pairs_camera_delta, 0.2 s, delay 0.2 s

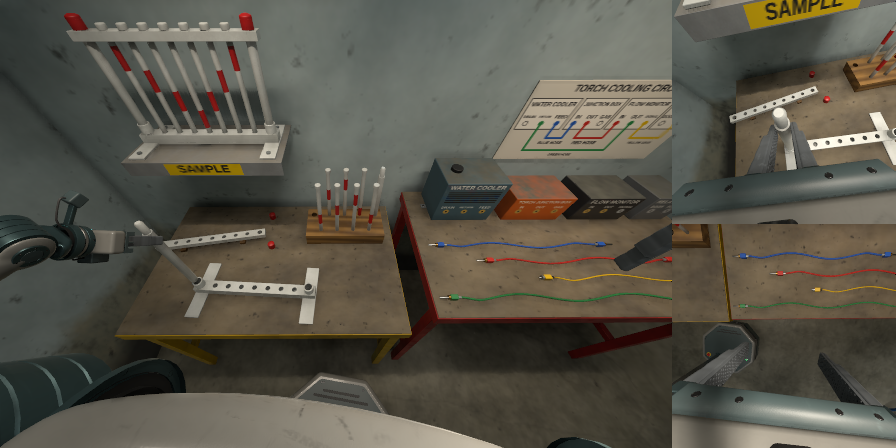R 584 75 391, 0 65 76, 99 11 -10, 128. L -509 45 618, 3 6 100, 100 4 -3, 24. Base. Camera 828, 0 -65 -76

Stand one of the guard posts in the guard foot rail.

R: position x=+0 y=+0 z=+0 | L: position x=+1 y=+1 z=+6 rotation rx=+0.1 ry=+0.0 rz=+0.0 grip=-23 | base forward=+0 left=+0 turn_left=+0.0
